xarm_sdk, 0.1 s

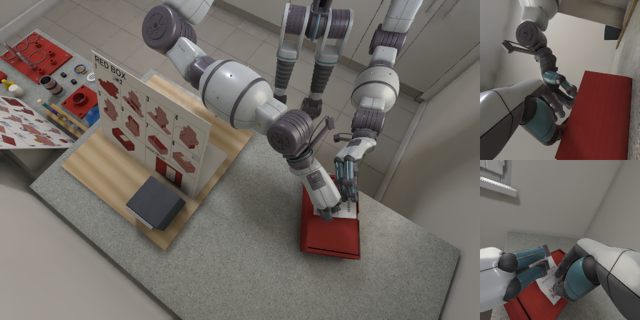R 694 45 949, 5 29 -95, 87 45 18, 11, tips 22 43 153, 30 74 155, 6 74 155. L 666 111 962, 95 14 -29, -31 64 -70, 17, tips 23 -37 153, 30 -75 154, 5 -75 154. Base. Camera 870 -153 1620, -37 -8 -93, -16 99 -2
right.set_servo_cartesian([693.5, 44.6, 948.8, 169.2, -13.6, 120.1])
right.set_gripper_position(76)
right.move_thumb(21.9, 43.0, 153.2)
right.move_index(29.7, 74.2, 154.7)
right.move_middle(5.9, 73.8, 154.8)
left.set_servo_cartesian([666.0, 111.2, 962.1, -112.1, 40.5, -96.1])
left.set_gripper_position(121)
left.move_thumb(22.6, -37.4, 152.9)
left.move_index(30.1, -74.7, 154.5)
left.move_middle(5.2, -74.7, 154.2)
base.move(0.0, 0.0, 0.0)

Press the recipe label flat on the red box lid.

right.set_servo_cartesian([693.2, 44.8, 939.4, 169.2, -13.6, 120.1])
right.set_gripper_position(152)
right.move_thumb(19.8, 31.9, 155.2)
right.move_index(29.7, 74.5, 154.7)
right.move_middle(5.9, 73.9, 154.8)
left.set_servo_cartesian([666.1, 121.1, 964.1, -112.1, 40.5, -96.1])
left.set_gripper_position(115)
left.move_thumb(21.2, -38.0, 153.8)
left.move_index(30.1, -74.2, 154.5)
left.move_middle(5.2, -74.8, 154.2)
base.move(0.2, 0.0, 0.0)
